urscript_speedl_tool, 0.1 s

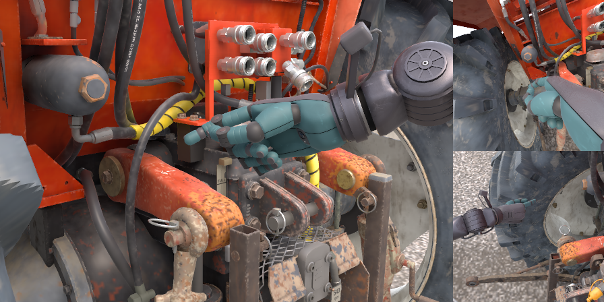R -7 126 525, -76 52 -39, -49 -6 87, 0, tips 33 78 95, 29 110 115, 5 29 74, -8 26 68, -19 29 65. Camera 1319, 0 21 98, 100 0 0

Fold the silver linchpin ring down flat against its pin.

speedl(in_tool([-0.078, 0.105, 0.035, -0.25, -0.71, -0.08]), a=5)
rq_move(255)
set_thumb([0.000, 0.000, 0.000])
set_index([0.000, 0.000, 0.000])
set_middle([0.000, 0.000, 0.000])
set_ring([0.000, 0.000, 0.000])
set_little([0.000, 0.000, 0.000])
